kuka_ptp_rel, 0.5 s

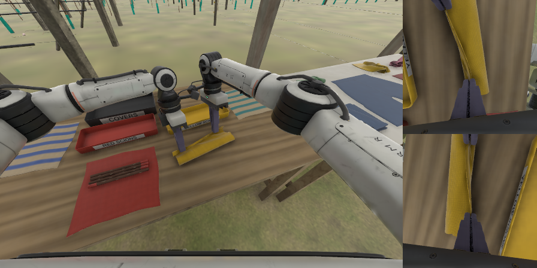R joints 86 -5 -90 31 -90 102 -81, 551 -60 44, -23 -11 -97, 86 44 -25, 2. L joints 84 25 -89 84 99 -90 -4, 454 77 41, -22 -11 -97, -86 -44 25, 2. Torso joints 355. Base. Head 0 49. Camera 148 0 471, 66 0 -75, 0 -100 0

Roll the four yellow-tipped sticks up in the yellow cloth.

R: PTP_REL {A1 -1.81, A2 -1.39, A3 -0.89, A4 -2.59, A5 -0.73, A6 -1.55, A7 -1.18}
R: GRIP(0.0)
L: PTP_REL {A1 -0.83, A2 0.03, A3 0.04, A4 -1.55, A5 0.04, A6 0.30, A7 -1.76}
L: GRIP(0.0)
